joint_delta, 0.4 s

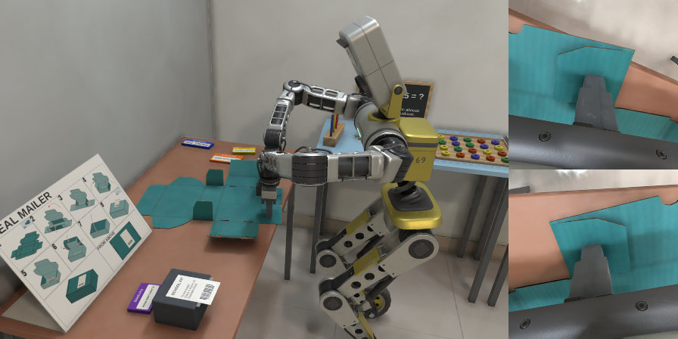R joints 99 20 -109 102 -85 73 -99, 401 -37 780, 0 0 -100, 1 100 0, 0. L joints 104 35 -116 110 95 -69 71, 403 131 780, 0 0 -100, 1 100 0, 0. Torso joints 283. Base. Camera 361 1294 1565, 7 -88 -47, -100 -8 0

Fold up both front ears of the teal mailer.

R547543515525541529468501 L550532514515545464477500 B500500500
